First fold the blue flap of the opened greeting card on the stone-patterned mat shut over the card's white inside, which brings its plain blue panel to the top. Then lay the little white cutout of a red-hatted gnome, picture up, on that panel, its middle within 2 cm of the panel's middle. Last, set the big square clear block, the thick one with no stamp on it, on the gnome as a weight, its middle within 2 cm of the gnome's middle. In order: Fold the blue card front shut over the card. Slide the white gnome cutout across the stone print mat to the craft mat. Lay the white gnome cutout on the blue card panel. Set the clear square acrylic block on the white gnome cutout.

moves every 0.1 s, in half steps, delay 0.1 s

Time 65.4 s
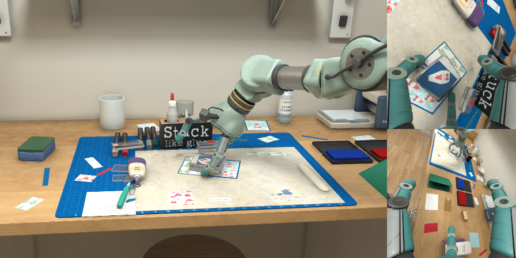C518 R675554483416551519520495598142t500418647i571541647m429541647e791533450 L510602506448584516420445524113t500564646i556468647m444468647e582534442

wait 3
L505492495
L505484495m500499499
L507472495
L511458494
L520444492
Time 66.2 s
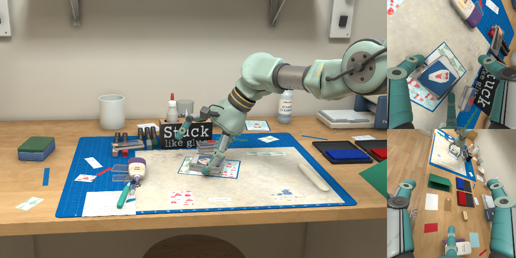C518 R675554483416551519520495598142t500418647i571541647m429541647e791533450 L510600506448584516420445524114t500565646i556467647m444467646e582536441

L531432488
L544420485m500500501
L555414481
L557416479
L555424481
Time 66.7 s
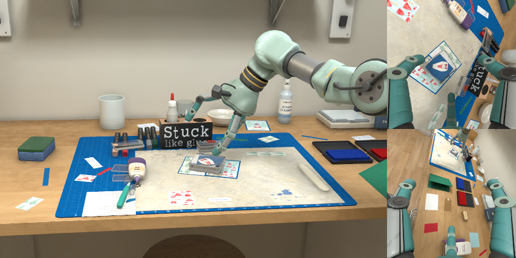C518 R675554483416551519520495598142t500418647i571541647m429541647e791533450 L517587504448584516420445524114t500565646i556467647m444467647e585543435

L546440485
L533456489
L520474492
hold
hold
